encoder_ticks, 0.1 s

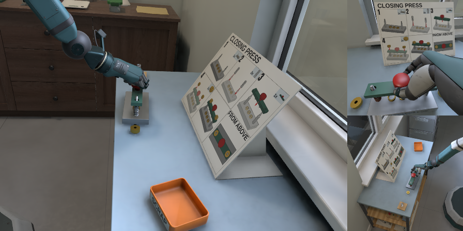R joints 10 29 118 -21 56, 659 -72 99, 52 41 -75, 62 -78 0, 22, tips 15 20 124, 15 71 125, 6 44 70. Torso joints 485. Camera 287 -837 502, 49 71 -51, 85 -51 10
2166,2382,3394,1812,2682,22,15,20,124,15,71,125,6,44,70,485

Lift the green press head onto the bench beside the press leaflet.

2165,2366,3395,1826,2682,7,16,36,121,17,56,122,6,43,67,485
